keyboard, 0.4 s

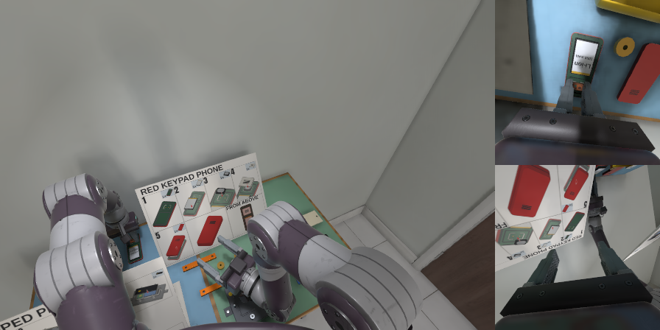R -101 645 315, -81 0 59, -59 -1 -81, 75. L -430 809 443, 0 100 0, -90 0 -43, 20. Base. Camera 831, 0 69 72, 100 0 0

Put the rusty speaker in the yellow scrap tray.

L> d1 r15 s5 x2
